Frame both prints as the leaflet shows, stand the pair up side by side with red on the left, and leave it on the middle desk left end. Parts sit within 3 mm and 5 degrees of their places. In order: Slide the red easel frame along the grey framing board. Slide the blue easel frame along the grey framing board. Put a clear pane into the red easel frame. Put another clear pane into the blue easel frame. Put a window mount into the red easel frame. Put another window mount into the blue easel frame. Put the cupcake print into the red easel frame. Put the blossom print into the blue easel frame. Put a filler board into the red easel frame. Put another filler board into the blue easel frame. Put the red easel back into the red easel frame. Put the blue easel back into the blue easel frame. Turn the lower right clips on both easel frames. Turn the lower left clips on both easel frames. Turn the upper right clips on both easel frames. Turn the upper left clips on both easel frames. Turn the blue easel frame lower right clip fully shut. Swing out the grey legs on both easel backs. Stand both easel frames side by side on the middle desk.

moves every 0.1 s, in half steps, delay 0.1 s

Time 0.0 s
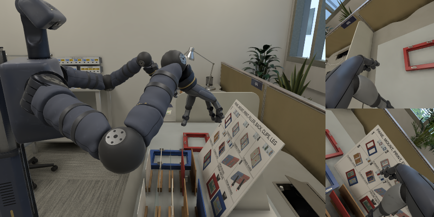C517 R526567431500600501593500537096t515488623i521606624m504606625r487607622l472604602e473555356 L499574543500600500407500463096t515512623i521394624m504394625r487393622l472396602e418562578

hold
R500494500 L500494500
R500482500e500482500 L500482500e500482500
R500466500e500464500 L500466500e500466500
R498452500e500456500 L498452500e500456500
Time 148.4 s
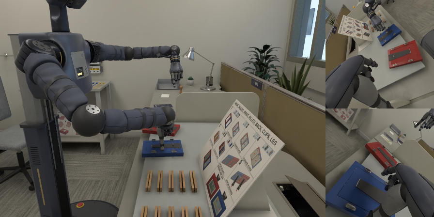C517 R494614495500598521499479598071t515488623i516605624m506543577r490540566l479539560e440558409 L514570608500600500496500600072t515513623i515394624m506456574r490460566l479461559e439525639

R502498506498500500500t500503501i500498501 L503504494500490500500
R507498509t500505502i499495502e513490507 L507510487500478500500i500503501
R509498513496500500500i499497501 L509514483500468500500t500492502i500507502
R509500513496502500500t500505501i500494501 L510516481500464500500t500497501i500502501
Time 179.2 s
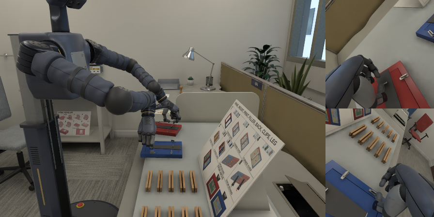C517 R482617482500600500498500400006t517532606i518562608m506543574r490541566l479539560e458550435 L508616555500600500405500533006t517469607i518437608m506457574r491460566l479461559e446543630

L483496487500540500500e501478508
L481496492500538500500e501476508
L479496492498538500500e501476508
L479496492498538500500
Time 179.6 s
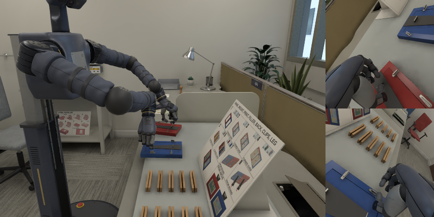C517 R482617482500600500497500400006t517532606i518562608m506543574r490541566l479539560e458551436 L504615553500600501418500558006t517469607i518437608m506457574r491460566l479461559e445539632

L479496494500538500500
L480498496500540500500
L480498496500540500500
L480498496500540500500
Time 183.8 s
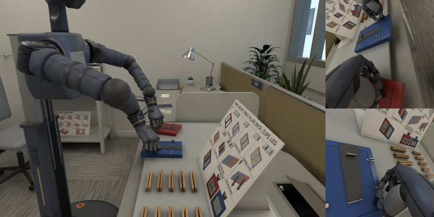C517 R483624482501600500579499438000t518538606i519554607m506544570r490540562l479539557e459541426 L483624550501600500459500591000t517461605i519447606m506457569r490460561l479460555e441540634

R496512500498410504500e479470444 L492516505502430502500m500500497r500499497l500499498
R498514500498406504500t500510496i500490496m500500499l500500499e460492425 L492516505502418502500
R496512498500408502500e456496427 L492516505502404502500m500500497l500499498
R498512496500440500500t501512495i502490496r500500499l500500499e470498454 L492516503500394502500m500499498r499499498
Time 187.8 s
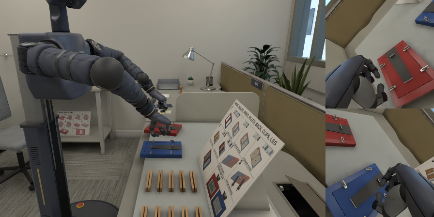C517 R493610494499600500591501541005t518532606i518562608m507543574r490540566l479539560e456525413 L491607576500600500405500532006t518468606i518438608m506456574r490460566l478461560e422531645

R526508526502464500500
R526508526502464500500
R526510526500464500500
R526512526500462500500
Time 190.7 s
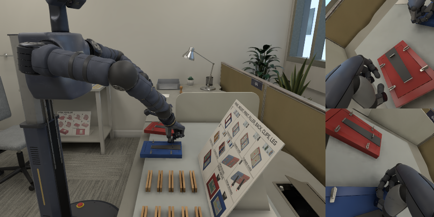C517 R507624510500600500557500582000t517538605i520552607m507543572r490540564l479539558e464529432 L491606576500600500405500532006t518468606i518438608m506456574r490460566l478461560e422531645

R492516497498556502500t501506498i500495499m500500498r500501498
R492516495500568500500
R492516495500580500500t503507497i501493498l501501499e476574504
R492516495498592500500e484564527
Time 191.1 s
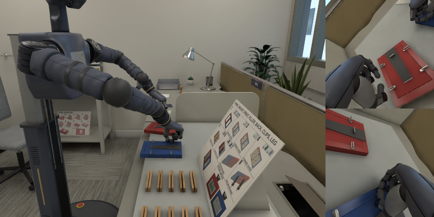C517 R507624510500600501585500552000t515538605i519554607m507543570r490541562l478539557e459542428 L491607575500600500405500532006t518468606i518438608m506456574r490460566l478461560e422531645

R492516495498596500500t505509496i502491496m500501499r499500499e492558547
R490516497500596500500e495552563
R490516497500596500500t505511496i501490496m500500499l500500499e494548571
R490514501498580502500t504511495i499490495m500500499r500500499e494538569
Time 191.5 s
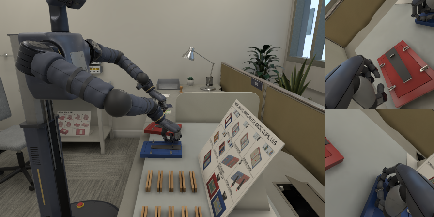C517 R506624509501600501599499486000t515538605i523553607m507544569r490541561l479540556e458553436 L491606575500600500405500532006t518468606i518438608m506456574r490460566l478461560e422532645

R492516501498546502500
R494514497498508502500t506512494i502487493l500500499
R494512497500472502500
R496508496498458502500t504508497i502492496
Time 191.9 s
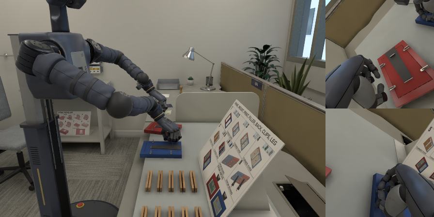C517 R506624509501600500593499464000t513538605i519554607m507544568r490541561l478540555e457557444 L491607576500600500405500532006t518468606i518438608m506456574r490460566l478461560e422531645

R498498496498464502500t500501499i500499499
R502492498500478502500t499499500i500502500l500500501
R504492500500490500500t498496500i499503500
Rt499495500i499505500
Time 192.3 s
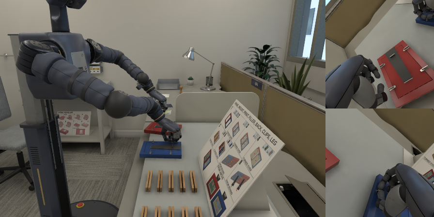C517 R506623509500600500599500485000t513538605i519554607m507544568r490541561l478540555e457554438 L491607575500600500405500532006t518468606i518438608m506456574r490460566l478461560e422531645

Rt501495500i499507500m500500501r500500501
R500494500t503497500m500500503r500500502l501500502
R500484500t503498501i499504501m500499504e506486498
R491472491t503499501m500500504r500500502l500500502e507480483
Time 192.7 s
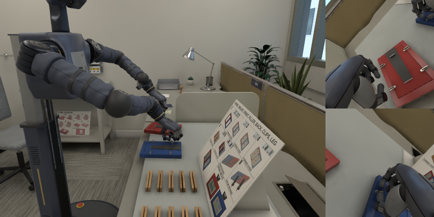C517 R506622509500600500599500486005t515533605i518561607m507544570r490541562l478540556e457554437 L491607576500600500405500532006t518468606i518438608m506456574r490460566l478461560e422531645

R471464470500498500500m499500503r500500502l500500502
R452462452500496500500r500500502
R443460440500494500500t501500500r500500502
R439464439500494502500m500500501l501499501
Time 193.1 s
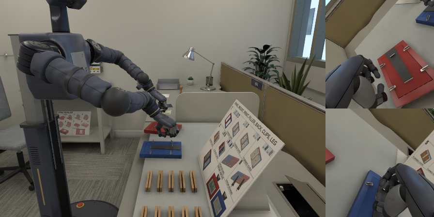C517 R500614502501600500599499488006t517532606i518562608m506543573r490541564l478540559e457550429 L491607576500600500405500532006t518468606i518438608m506456574r490460566l478461560e422532645

R439468439500496502500r500499501e472476426
R439474441500496502500r500499501e468478430
R443480442500496502500e467478435
R454486454500496500500
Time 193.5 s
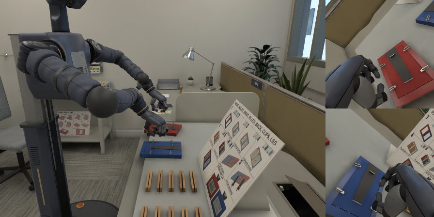C517 R487608489500600500600500491006t517532606i518562608m506543574r490540566l479539560e451545413 L491607576500600500405500532006t518468606i518438608m506456574r490460566l478461560e422531645

R476494474
hold
R500500502
hold
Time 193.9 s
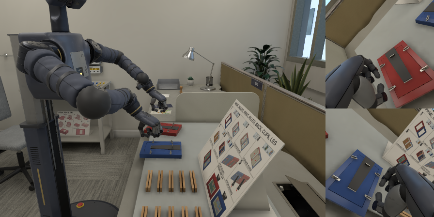C517 R482607484500600500600500492006t517532606i518562608m506543574r490540566l479539560e447544406 L491607575500600500405500532006t518468606i518438608m506456574r490460566l478461560e422531645

R506502505500498502500
R519506516500492502500
R537510533500484500500
R550514546498480500500
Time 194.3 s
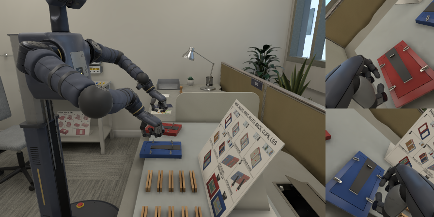C517 R485607487499600500600501496006t517532606i518562608m506543574r490540566l479539560e448544408 L491606575500600500405500532006t518468606i518438608m506456574r490460566l478461560e422531645

R559518553498476500500
R563520557500474500500e530498548
R561522557502476500500e530496550
R554524552502478500500
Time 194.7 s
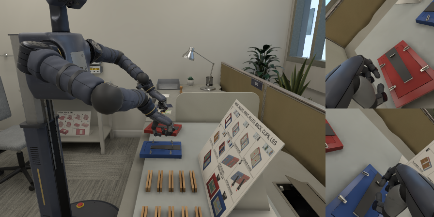C517 R497611498499600499599501514006t518532606i518562608m506543574r490540566l479539560e453544416 L491607576500600500405500532006t518468606i518438608m506456574r490460566l478461560e422531645

R546524542500482500500
R535522529500490498500
R520520518
R509510507
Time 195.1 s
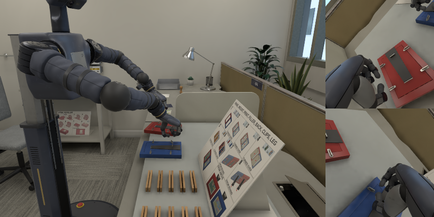C517 R506616506499600499597501524006t518532606i518562608m506543574r490540566l479539560e458545426 L491607576500600500405500532006t518468606i518438608m506456574r490460566l478461560e422532645

hold
R500500500
hold
R498506500
R498518500502498500500
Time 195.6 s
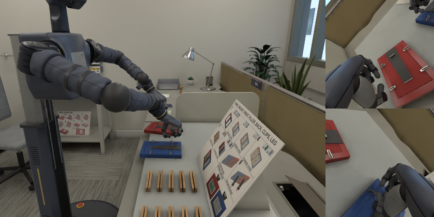C517 R507617507500600499597501524006t518532606i518562608m506543574r490540566l479539560e458546427 L491607575500600500405500532006t518468606i518438608m506456574r490460566l478461560e422532645

R498528498t500505500i501495500
R500528498
R500520500i501495500
Ri500494500
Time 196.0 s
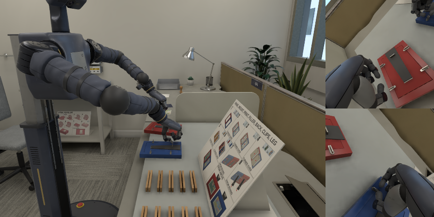C517 R506622507500600500597500525001t518535606i518559608m506543574r490540566l479539560e457549427 L491607575500600500405500532006t518468606i518438608m506456574r490460566l478461560e422532645

Ri500495500
Rt500501500i501495499
Rt500502500i501496499
Rt500503500i500499499
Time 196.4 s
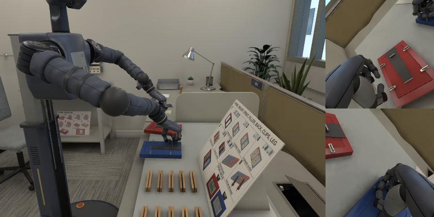C517 R507623507500600500597500525000t518537606i519554608m506543574r490540566l479539560e457549428 L491607576500600500405500532006t518468606i518438608m506456574r490460566l478461560e422532645

Rt500504500
R498504500t501507496i501492495m500500499r500500499l500500499
R500516500t502515490i503484489m500500497r500500497l500500498
R500522500500510500500t504521483i506478482l501500497e497512508
R496520498500534500500i505479484m500500497r500500497e498520522
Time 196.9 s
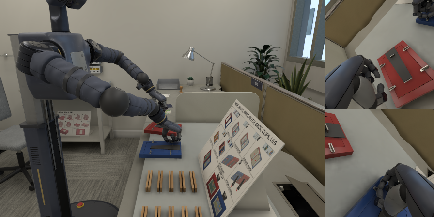C517 R507624507500600500597500525000t517539606i519553607m506543573r490540565l479539559e456550428 L491606575500600500405500532006t518468606i518438608m506456574r490460566l478461560e422532645

R492518499500556502500m500500497r500500497l501501497e497532536
R490518499500568502500t504522485m500500497r500500497e496538548
R490518501498572502500m500500497r500500497l500500498e497540558
R492518503498570502500m500500497r500500497l500500498e497534562
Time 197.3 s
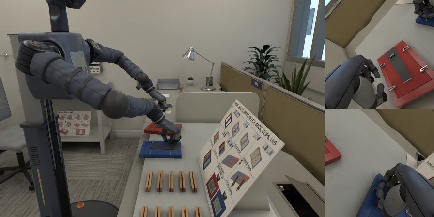C517 R506624507501600501600499491000t517539605i519552607m506544569r490540561l479540555e456554434 L491606575500600500405500532006t518468606i518438608m506456574r490460566l478461560e422531645

R492518503500556502500
R492518503500532502500m500500497r500501498l500501498
R494518500498504504500
R494516498498474504500
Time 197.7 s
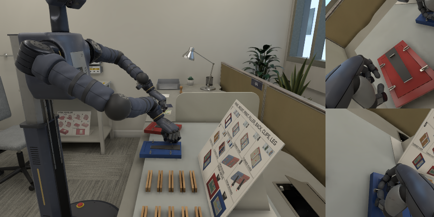C517 R506624507501600501589499455000t515539606i519553608m506544566r490540558l479540553e456558443 L491607576500600500405500532006t518468606i518438608m506456574r490460566l478461560e422531645

R494510498498458502500t504514491i503486491
R494502498498462502500t500502499i500497499m500500501
R496496498498474502500t499498500i500501500r500499500l500500501
R498494500t499497500i500503500
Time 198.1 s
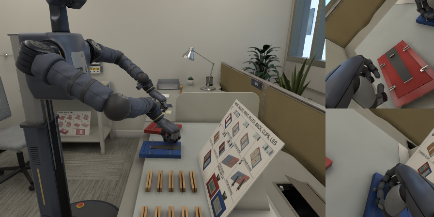C517 R505624507500600500597500476000t516539606i519552607m506544565r490541558l479541552e456557438 L491607575500600500405500532006t518468606i518438608m506456574r490460566l478461560e422532645

R500496500500496500500t500496500i500504500
R500498500t500494501i499508500m500500502r500500502l500499501
R500494498t501496500m500500505r500500502l500500502
R500484500t502497500m500500506r500501505l500500502e506486498
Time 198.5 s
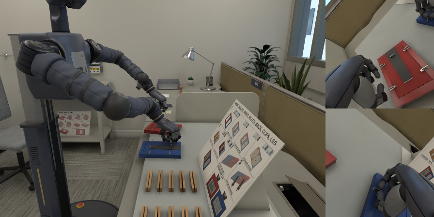C517 R505623507500600500598500482001t515534606i519557607m506544566r490540558l478540553e456556436 L491607576500600500405500532006t518468606i518438608m506456574r490460566l478461560e422531645

R500474496t502499500m500500506r500500504l500500502
R501474486500496500500r500499503
R502478474500494500500r500500502l500500502
R501482468500494500500m500500501r500500502
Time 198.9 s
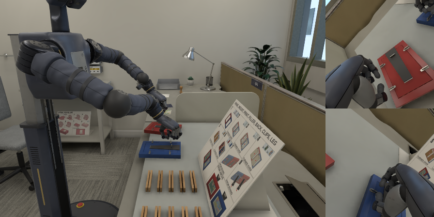C517 R505619506500600500598500483006t517532606i518562608m506543573r491540563l478540556e457553434 L491607576500600500405500532006t518468606i518438608m506456574r490460566l478461560e422531645

R501488468500492500500m500500501
R501492468500492500500r500500502l501499503
R501496468500492502500
R502500470500494502500
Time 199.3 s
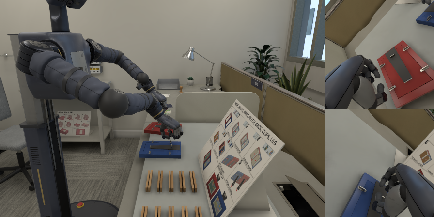C517 R505616499500600500599500488006t517532606i518562608m506543574r491540565l478540558e455550426 L491607575500600500405500532006t518468606i518438608m506456574r490460566l478461560e422531645

R502502476500494500500e494490476
Re497494486
R500500496
hold
